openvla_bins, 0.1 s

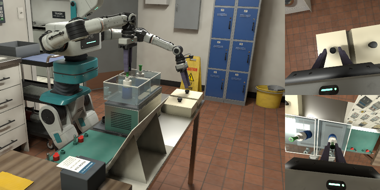R -79 -136 1501, -3 95 32, -39 28 -88, 19. L 320 -67 2017, 29 94 17, -39 28 -88, 50. Base. Camera 687, 3 -95 -32

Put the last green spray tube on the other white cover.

128 129 128 128 128 128 1 128 128 128 128 128 128 99 128 128 128
